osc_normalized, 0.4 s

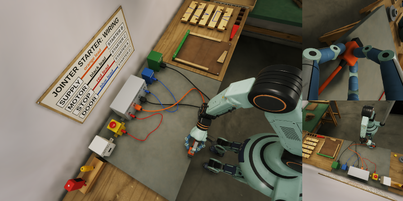R 329 148 44, -6 76 -65, 84 39 38, 23, tips 0 -23 147, 9 5 142, -20 14 147. Base. Camera 415 275 908, 29 -31 -91, -87 -48 -11

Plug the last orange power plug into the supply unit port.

[-0.005, 0.000, 0.084, 0.000, 0.000, 0.000, 0.89, 0.000, 0.025, -0.015, -0.034, -0.017, -0.018, 0.026, -0.020, -0.024, 0.000, 0.000, 0.000]
